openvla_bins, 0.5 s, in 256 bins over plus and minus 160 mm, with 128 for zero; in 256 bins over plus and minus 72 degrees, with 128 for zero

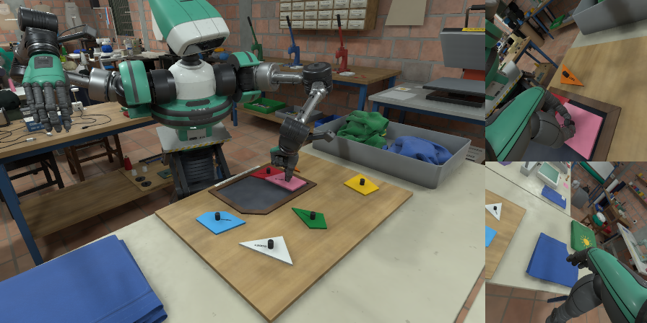R -399 -101 675, 3 90 44, 38 40 -83, 96, tips 15 -12 123, 21 106 124, 4 106 125, -13 107 122, -28 104 102. L 143 45 951, 1 89 46, 7 45 -89, 2, tips 15 -34 124, 16 -58 125, 7 -45 63, -10 -43 56, -22 -42 51. Camera 511, -3 -90 -44

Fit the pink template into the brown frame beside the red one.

128 128 128 128 128 128 255 128 128 128 128 128 128 128 128 128 128 128 128 128 128 128 132 131 132 128 128 128 0 128 128 128 128 128 128 128 128 128 128 128 128 128 128 128
